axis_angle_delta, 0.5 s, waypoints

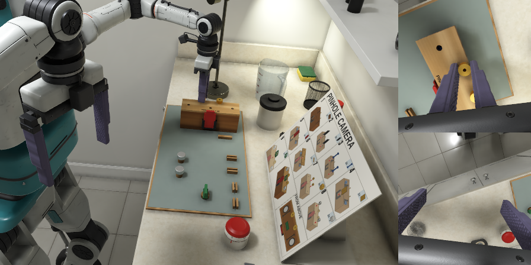R 312 -195 332, 0 0 -100, 29 96 0, 128. L 422 440 109, 0 0 -100, 2 100 0, 20. Base. Camera 612 -649 789, -14 79 -60, 97 23 8

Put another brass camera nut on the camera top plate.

right position: 0.0 0.0 0.0
left position: -0.1 0.1 -0.1; rotation: 0.00 0.00 -1.00 63.0; gripper: 0.0
base: 0.0 0.0 0.0
